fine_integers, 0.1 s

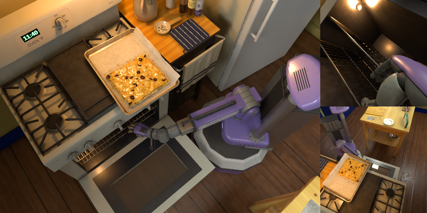R 713 217 525, 48 -12 -87, 84 -23 50, 47, tips 15 17 122, 21 78 123, 4 78 123, -13 78 119, -28 80 107. Camera 487 747 2111, 4 -42 -91, -99 -11 0
71287,21730,52528,21416,16430,4398,4650,1477,1680,12179,2086,7830,12282,378,7832,12259,-1300,7834,11943,-2759,8012,10680

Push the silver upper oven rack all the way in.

72704,20320,52629,21358,16390,4413,4679,1476,1651,12248,2083,7869,12278,422,7785,12271,-1304,7836,11940,-3044,8500,10609
